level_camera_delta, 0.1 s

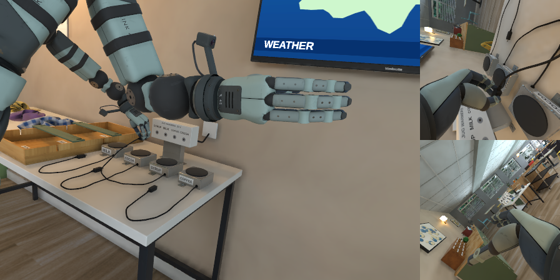R 127 -8 294, 98 -13 12, 12 0 -99, 81, tips 13 -10 103, 18 89 104, 3 90 105, -11 90 102. L -245 242 927, 21 92 34, -85 0 52, 10, tips 13 -28 104, 20 -50 105, 5 -50 105, -9 -36 47. Base. Camera 1192, 3 23 97, 99 -13 0

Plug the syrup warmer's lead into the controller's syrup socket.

R500500500500500500500 L499497548500497500490t502483494i498510497m500508497r500500500 B500500500
